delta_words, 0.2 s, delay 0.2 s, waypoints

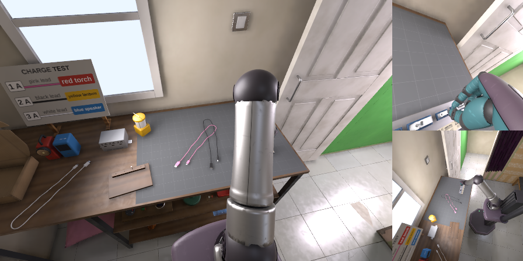R 341 723 594, 4 100 5, 57 -6 82, 0, tips 15 39 124, 16 54 125, 6 44 72, -10 41 64, -21 40 58. Base. Camera 809, 0 74 68, 100 0 0

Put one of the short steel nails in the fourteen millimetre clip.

R down 12 tipaway 0t500502500i500498500m500500500r500500500l500500500 B500500500
